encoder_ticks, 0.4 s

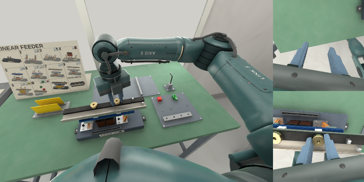R joints 93 14 -86 101 -85 94 68, 389 10 163, -2 0 -100, 31 -95 0, 26. L joints 122 89 -101 118 100 -108 5, 329 413 233, 1 0 -100, -43 -90 -1, 45. Torso joints 378. Base. Head -11 45. Camera 109 -16 488, 69 -14 -71, -19 -98 0
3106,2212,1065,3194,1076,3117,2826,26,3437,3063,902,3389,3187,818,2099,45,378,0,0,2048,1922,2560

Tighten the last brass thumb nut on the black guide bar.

3120,2209,1053,3194,1080,3105,3383,14,3437,3064,901,3389,3187,818,2098,45,378,0,0,2048,1922,2560
